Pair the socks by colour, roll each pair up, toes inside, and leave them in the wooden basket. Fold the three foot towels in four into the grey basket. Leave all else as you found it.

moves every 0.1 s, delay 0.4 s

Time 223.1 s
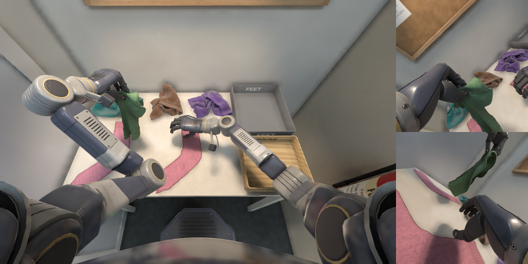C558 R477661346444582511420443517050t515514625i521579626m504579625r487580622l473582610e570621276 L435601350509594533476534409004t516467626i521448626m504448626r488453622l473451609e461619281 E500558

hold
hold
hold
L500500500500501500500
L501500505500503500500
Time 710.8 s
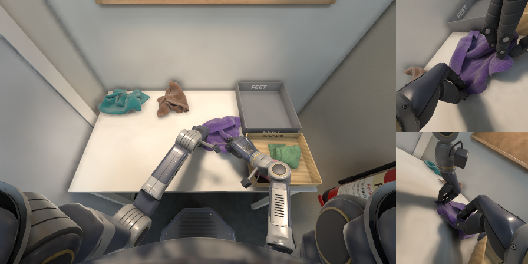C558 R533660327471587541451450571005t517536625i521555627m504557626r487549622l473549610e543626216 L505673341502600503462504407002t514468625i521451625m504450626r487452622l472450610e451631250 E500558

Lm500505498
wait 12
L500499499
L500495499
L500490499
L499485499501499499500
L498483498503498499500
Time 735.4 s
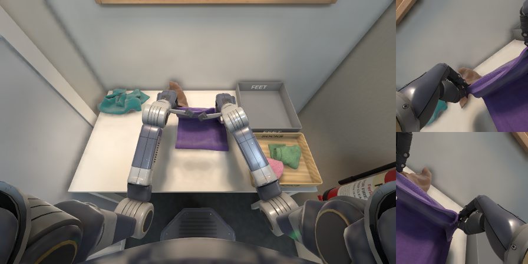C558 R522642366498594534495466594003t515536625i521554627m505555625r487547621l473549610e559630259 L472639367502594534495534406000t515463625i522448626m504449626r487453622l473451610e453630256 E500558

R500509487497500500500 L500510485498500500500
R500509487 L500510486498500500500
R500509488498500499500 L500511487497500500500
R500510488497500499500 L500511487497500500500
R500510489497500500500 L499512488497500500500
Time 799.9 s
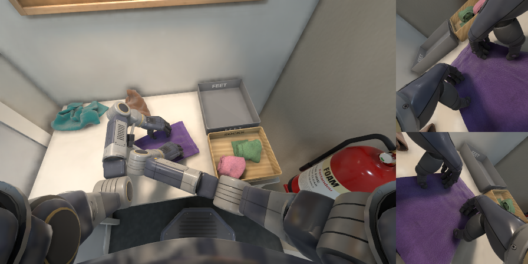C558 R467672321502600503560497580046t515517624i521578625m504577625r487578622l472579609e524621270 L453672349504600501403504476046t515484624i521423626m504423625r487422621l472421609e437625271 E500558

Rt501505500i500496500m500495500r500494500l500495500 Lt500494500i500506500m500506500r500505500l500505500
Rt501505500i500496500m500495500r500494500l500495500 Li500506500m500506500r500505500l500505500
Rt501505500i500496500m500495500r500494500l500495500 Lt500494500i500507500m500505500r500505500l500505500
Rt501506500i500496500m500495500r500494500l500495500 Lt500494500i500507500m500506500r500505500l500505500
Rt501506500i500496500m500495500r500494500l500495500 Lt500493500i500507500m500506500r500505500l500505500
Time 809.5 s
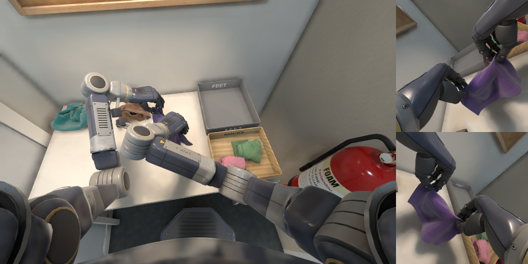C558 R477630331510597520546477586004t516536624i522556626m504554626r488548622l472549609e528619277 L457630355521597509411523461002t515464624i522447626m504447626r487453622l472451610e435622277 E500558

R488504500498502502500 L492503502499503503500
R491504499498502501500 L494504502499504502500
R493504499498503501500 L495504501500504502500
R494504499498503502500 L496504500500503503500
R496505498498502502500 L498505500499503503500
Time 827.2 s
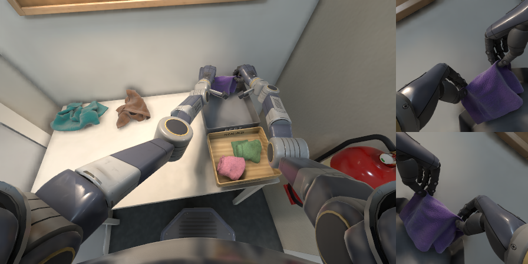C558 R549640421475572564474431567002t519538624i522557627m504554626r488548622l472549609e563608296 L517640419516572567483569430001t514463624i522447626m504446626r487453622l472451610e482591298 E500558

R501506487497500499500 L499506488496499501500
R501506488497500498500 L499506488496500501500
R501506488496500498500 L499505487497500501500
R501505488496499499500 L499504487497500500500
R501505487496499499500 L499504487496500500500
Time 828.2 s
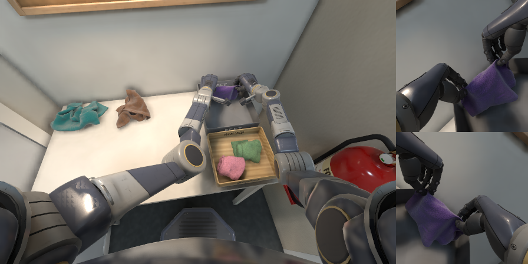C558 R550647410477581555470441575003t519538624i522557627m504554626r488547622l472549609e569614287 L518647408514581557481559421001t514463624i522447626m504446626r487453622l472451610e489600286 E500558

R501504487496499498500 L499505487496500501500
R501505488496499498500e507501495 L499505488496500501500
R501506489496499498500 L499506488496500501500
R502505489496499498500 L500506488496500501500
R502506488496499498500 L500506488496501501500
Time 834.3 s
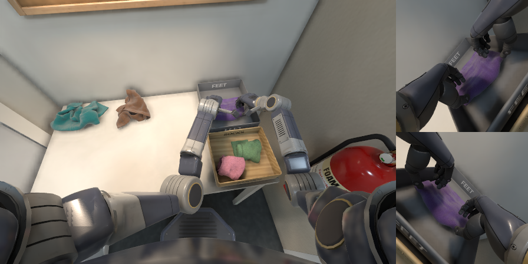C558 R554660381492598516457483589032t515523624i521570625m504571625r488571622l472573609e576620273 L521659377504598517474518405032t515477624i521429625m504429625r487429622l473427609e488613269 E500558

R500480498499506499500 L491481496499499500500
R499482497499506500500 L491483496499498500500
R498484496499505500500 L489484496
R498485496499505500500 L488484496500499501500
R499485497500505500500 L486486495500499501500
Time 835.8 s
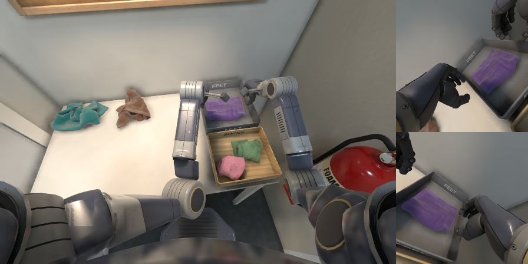C558 R555635377497599513485486598032t515523624i521570625m504571625r488571622l472573609e576619276 L505635372503599514480514403032t515477624i521429625m504429625r487429622l473427609e490613267 E500558

R486497494501498500500 L484497495500498500500
R479496491501497500500 L476497492501498500500i500499500m500499500e496505496
R474496490502496500500 L470497491501497500500
R471496490503495501500 L467496491501497499500
R469497489503495501500 L464497490501497499500
R468497489502495500500 L463497490502497500500
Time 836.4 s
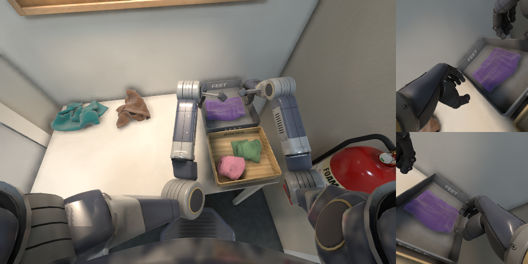C558 R552635376497599514484486598035t515522624i521572625m504572625r487573622l472574609e575620275 L501634371502599514482514403035t515478624i521428625m504428625r487428622l473426609e489614266 E500558

R469497489502495500500e496501499 L463498491502496500500
R469498489502494501500 L464498492501496500500
R470499490502494501500 L464498492501497500500e492505499
R470499490503495501500 L463500491501497500500e492505499
R470499491503495501500 L464500492501496500500
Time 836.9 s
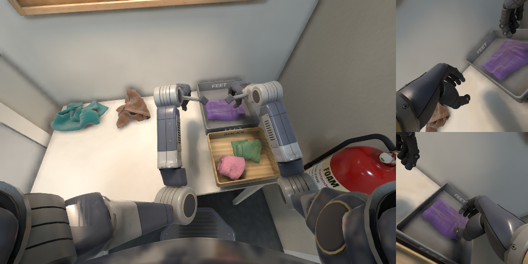C558 R538633372495598518477482595036t515521624i521572625m504573625r487573622l472574609e572622273 L486633367502599516487516402036t515479624i521428625m504428625r487427622l473425609e483619263 E500558

R470499491502495501500 L464499492501496500500
R470499491502495501500 L464499493502497500500
R470500491503495501500 L463500493501497500500
R471500492502495501500 L464500494501498500500
R472501492502495501500 L464501494501498500500e493500507
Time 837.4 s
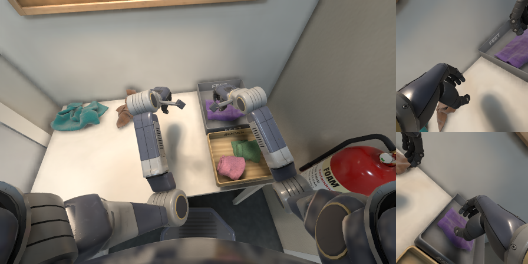C558 R521633367492597522467477592036t515521624i521572625m504573625r487573622l472574609e569624271 L466632363501598519493519402036t515479624i521428625m504428625r487427622l473425609e478622261 E500558

R472502493502495501500 L464502494501498500500e494500507
R472503493502495501500 L464503494501498500500e493500508
R472502493502495502500 L464504494
R472504492502495502500 L464504495501499500500
R472505492502495501500 L464505495502498500500
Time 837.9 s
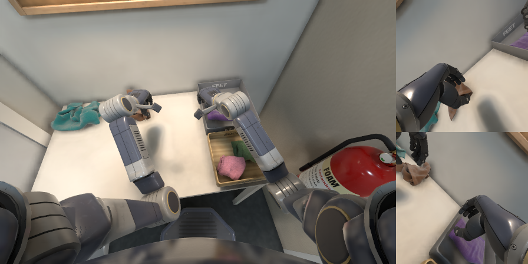C558 R504633363488596525458472587036t515521624i521572625m504573625r487573622l472574609e565624272 L444633359500598521499521402036t515479624i521428625m504428625r487427622l473425609e472624263 E500558

R473506493502495501500 L464506495
R474506494502496501500 L464506495501498500500
R474507494502496502500 L465506496e491496516
R474507494503495502500 L465507496501498501500e491495517
R475507494502495501500 L467507497
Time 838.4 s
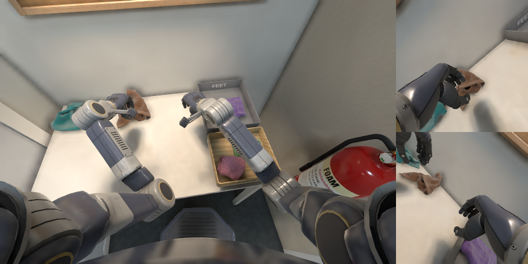C558 R488635359483595526451469581036t515521624i521572625m504573625r487573622l472574609e562624274 L424635357500597524502524403036t515479624i521428625m504428625r487427622l473425609e467624267 E500558

R478507494502496501500 L470506497501499500500
R483505496502497501500e497496506 L476505497501499500500
R488503497501498501500 L483504497
R494501498 L492501499
hold
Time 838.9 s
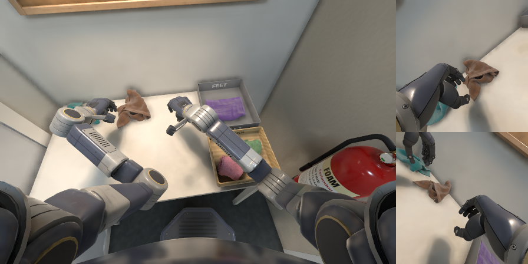C558 R473639356479593528445464575036t515521624i521572625m504573625r487573622l472574609e558624276 L404639355499597525505525403036t515479624i521428625m504428625r487427622l473425609e462622275 E500558

L501499499
hold
hold
hold
R502500499 L502499499
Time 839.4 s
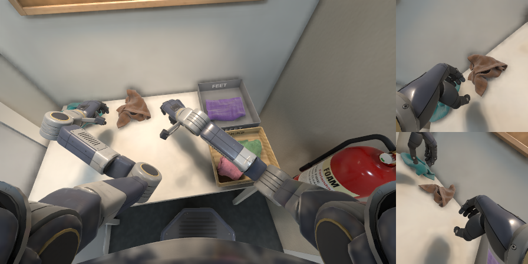C558 R467641355477593529443463573036t515521624i521572625m504573625r487573622l472574609e557623278 L396641355499597526505526403036t515479624i521428625m504428625r487427622l473425609e458621279 E500558

hold
R502499499
hold
hold
hold
L501502502t500497500i500501500m500501500r500502500l500502500
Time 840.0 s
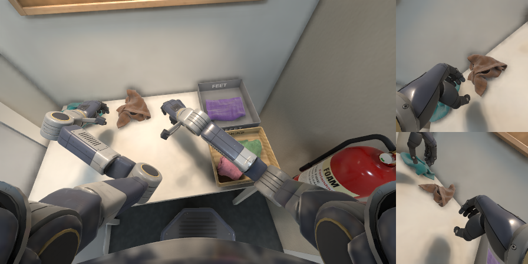C558 R467641355477593529443463573036t515521624i521572625m504573625r487573622l472574609e557623277 L397641355498597525506526403036t515479624i521428625m504428625r487427622l473425609e458621278 E500558

L501505504499501500500t500493499i500504499m500502499
L500508506497503500500t500498500i500501500m500501500
L500511508496504500500t500494499i500503500m500502500
L500514509496505501500t500503501i500499501m500501501
L500514509496505501500
L500515509496505500500i500499500
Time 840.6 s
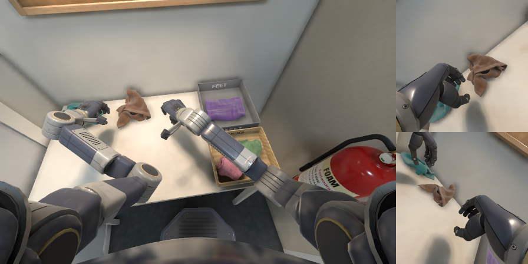C558 R468641355477593529443463573036t515521624i521572625m504573625r487573622l472574609e557623277 L397642356499597525505525403032t515476624i521429625m504429625r487429622l472427609e458621279 E500558

L500515509496505500500
L501515508495505501500
L501515507495505501500
L501515507496505500500
L500515506496504500500
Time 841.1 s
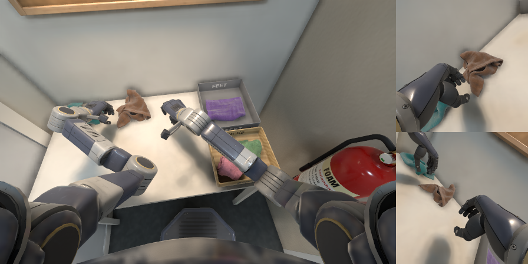C558 R468641355477593529443463573036t515521624i521572625m504573625r487573622l472574609e557623277 L396650361500599517496517402031t515476625i521430626m504430626r487429622l472427609e454618284 E500558

L501516506497504501500
L502516506497504501500
L501516505498504501500e494494508
L501516503498503500500
L501516501499502500500
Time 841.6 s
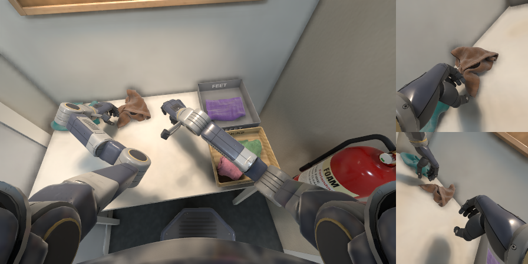C558 R468641355477593529443463573036t515521624i521572625m504573625r487573622l472574609e557623277 L396660365501600508487508401032t515477625i521430625m504430626r487429622l472427609e449616288 E500558

L501514500
L501511499
L501508498
L501505498
Lm500499500
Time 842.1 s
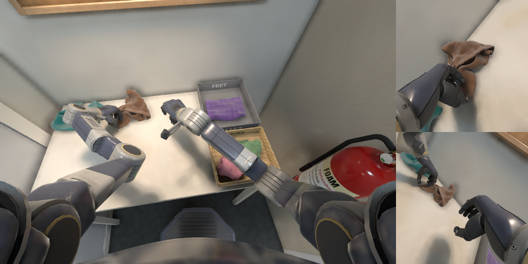C558 R468641355477593529443463573036t515521624i521572625m504573625r487573622l472574609e557623277 L396668367501600503481503402032t515477625i521430625m504430626r487429622l472427609e445613291 E500558

R500500500
Lm500499500
Lt500494499i500504500m500503500r500505500l500504500
Li500505500m500504501l500505500
Lt500494500i500505500r500506500l500505500
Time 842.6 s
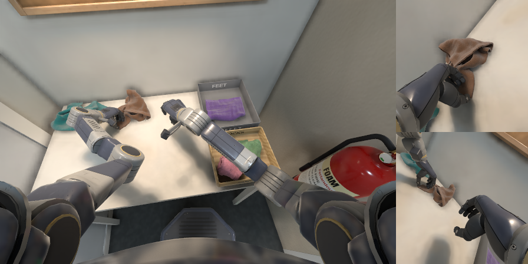C558 R467641355477593529443463573036t515521624i521572625m504573625r487573622l472574609e557623278 L396672368500600504480504402032t515477625i521430625m504430625r487429622l472427609e444614291 E500558

Li500505500m500504500r500506500l500505500
Lt500497500i500505500m500505500r500506500l500505500
Lt500496500i500506500r500506500l500505500
Lt500495500i500506500m500504501r500506500l500505500
Li500506500m500504501r500506500l500505500
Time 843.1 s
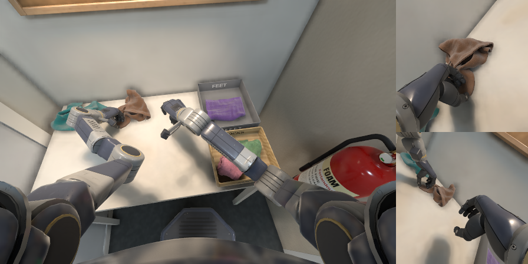C558 R467641355477593529443463573036t515521624i521572625m504573625r487573622l472574609e557623278 L396672368501600505480505402023t515472624i521433625m504433625r487434622l472432609e444614291 E500558

Lt500495500i500507500m500504501r500506500l500505500
Lt500495500i500507499m500505500r500506500l500505500
Lt499495500i500508499m500505500r500506499l500505500
Lt499494500i500507499m500505500r500505499l500505500
Lt500493499i499506499m500499500l500505500
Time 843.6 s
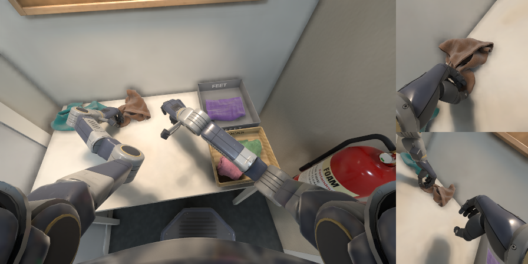C558 R467641355477593529443463573036t515521624i521572625m504573625r487573622l472574609e557623278 L396672368501600505480505402011t515466625i521441626m504439625r487444622l472440609e444614291 E500558

Lt500492499i499505498l501505500
Lt500492499
hold
Lt500492497i500503499m500501500r500499500l500499500
Lt501486494i499508497m500503499
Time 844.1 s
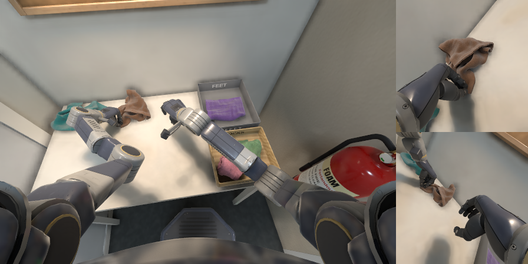C558 R467641355477593529443463573036t515521624i521572625m504573625r487573622l472574609e557623278 L396672368500600504480504402000t515461625i521450626m504443625r487452621l472448609e444614291 E500558

Lt502481491i499511496m500504499
hold
Lt504485494
hold
hold
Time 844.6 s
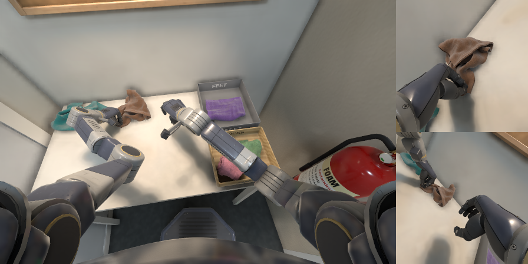C558 R467641355477593529443463573036t515521624i521572625m504573625r487573622l472574609e557623278 L396672368500600504480504402000t514457625i521450625m504442624r487452621l473450609e444614291 E500558

Ll500501500
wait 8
L501499498
L501495497
L501490496
L501486495m500503499
L502485494
L503485493502500500500
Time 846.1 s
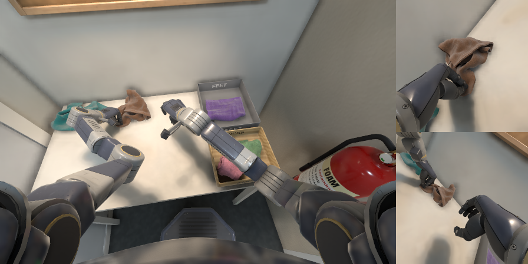C558 R467641355477593529443463573036t515521624i521572625m504573625r487573622l472574609e557623277 L396672368501600504480504402000t512453623i522451625m504444624r487452621l473450609e445614290 E500558

L503486491503500499500r500501500
L503487489503500499500
L503488488503500499500t504490496i498506497m501501499r500497500l500497500
L504490486503500499500t503499500i498502499m500499501
L504490485503500499500t503500500i499501500m500499501
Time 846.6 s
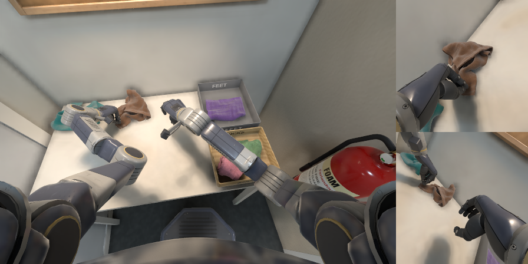C558 R468641355477593529443463573036t515521624i521572625m504573625r487573622l472574609e557623277 L397667366501600504480504402000t512453623i522451625m504444624r487452621l473450609e447615289 E500558

L504492485503500500500
L504494488503500500500t503499499
L504496491i500502499
L502498494
hold
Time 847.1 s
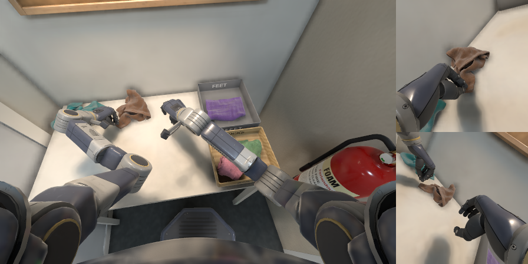C558 R468641355477593529443463573036t515521624i521572625m504573625r487573622l472574609e557623277 L399660359502599511480511403000t512454623i521449626m504443625r487449621l473448609e450619284 E500558

Lt502499500
hold
Li500501500l500499500
L500499501t502506501i501494501m500495500r500493501l499493501
L499499503500499500500t502520502i501483502m500486501r500485501l498485501e501496507
L498499504499498500500t502526501i501478501m500481500r500475501l500478500
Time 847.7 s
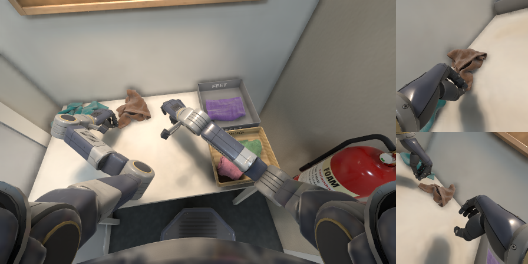C558 R468641355477593529443463573036t515521624i521572625m504573625r487573622l472574609e557623277 L400658355502599513480514403000t512455623i522449626m504443625r487449621l473447609e452621281 E500558

L499500506498498500500t501523500i499481500r500481500l501484500
L498500506498498500500t500513499i499488498r500488499l501490499
L497499507499498501500r500496499l501494499
L496500507498497501500t501501500i499498499
L497500507
L498499507499498500500
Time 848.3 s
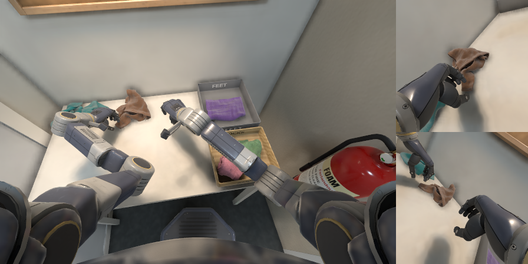C558 R468641355477593529443463573036t515521624i521572625m504573625r487573622l472574609e557623277 L399658357502599512483512402038t514479624i523428627m504425625r487426622l472426610e452619283 E500558

L498499506498497501500
L498500505
L499500503499499500500
L500499501
hold
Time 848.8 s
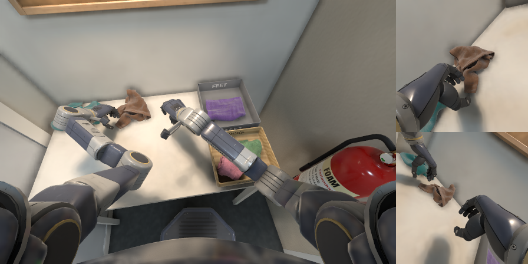C558 R468641355477593529443463573036t515521624i521572625m504573625r487573622l472574609e557623277 L397659362502600509487509401046t515484624i521422625m504423625r487422621l473420609e450617287 E500558

hold
L501499500501497500500t500504500i500496500m500495500r500496500l500496500
L501499501501494500500t500505500i500495500r500495500
L502499502500491500500m500496500l500496500
L503499503499488500500
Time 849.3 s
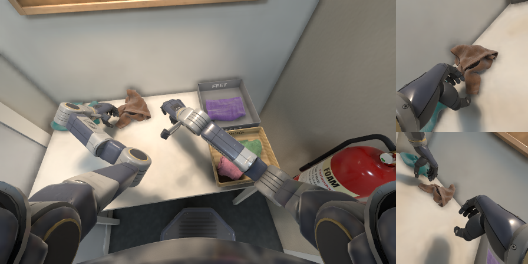C558 R468641355477593529443463573036t515521624i521572625m504573625r487573622l472574609e557623277 L396659363501600506489507401046t515484624i521422625m504423625r487422621l473420609e450615288 E500558

L502499503500486500500
L502500504500486501500
L502500504500485500500
L502499503500485500500
L502499503500485500500e513497501
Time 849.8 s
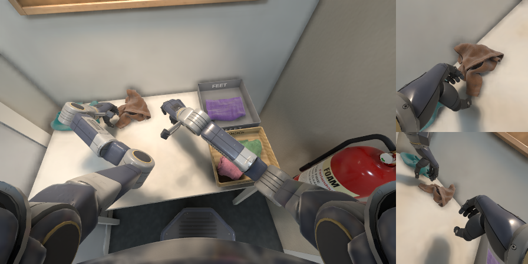C558 R468641355477593529443463573036t515521624i521572625m504573625r487573622l472574609e557623277 L396659365500600507502507400056t515489624i521418625m504418625r487417621l473415609e453616287 E500558

L502500503500485500500
L502500502499485500500
L502501501499485500500
L502501501500486500500
L501500501500486501500
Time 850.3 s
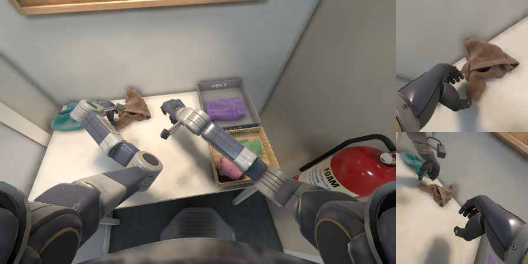C558 R468641355477593529443463573036t515521624i521572625m504573625r487573622l472574609e557623277 L397659367499600506527506404056t515489624i521418625m504418625r487417621l473415609e459616286 E500558

L501500501500485501500
L502501500500485500500
L501505499499485499500
L500509499499485499500
L500514500499486500500
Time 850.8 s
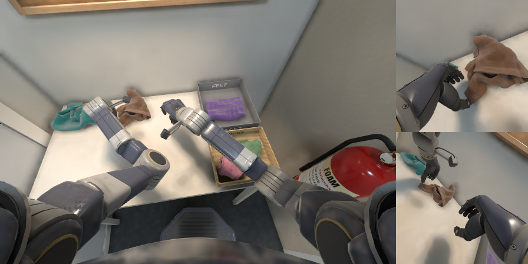C558 R467641355477593529443463573036t515521624i521572625m504573625r487573622l472574609e557623277 L397660368497600505556506417056t515489624i521418625m504418625r487417621l473415609e464615286 E500558

L500519499499488500500e500495505
L500518499500493499500
L501515499
L501512498
L501509499
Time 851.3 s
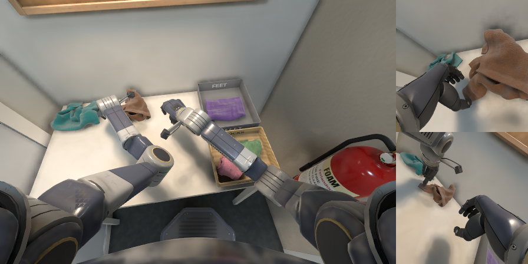C558 R467641355477593529443463573036t515521624i521572625m504573625r487573622l472574609e557623277 L397663369497600503575504434056t515489624i521418625m504418625r487417621l473415609e467612288 E500558

L500504499
hold
hold
hold
Lt500494500i500504500m500504500r500504500l500504500
